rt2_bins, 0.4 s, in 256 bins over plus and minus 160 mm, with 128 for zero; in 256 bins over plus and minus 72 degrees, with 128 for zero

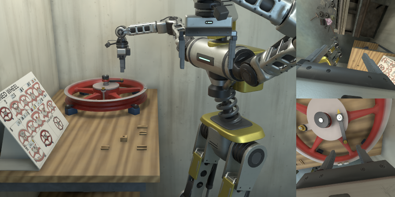R 220 -659 191, 0 0 -100, -42 -91 0, 65. L 340 350 433, 0 0 -100, 89 -46 0, 110. Base. Camera 799 1035 616, -38 -87 -32, -92 40 -1

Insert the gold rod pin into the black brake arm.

0 110 145 164 128 128 128 93 128 128 128 128 128 128 0 128 128 128
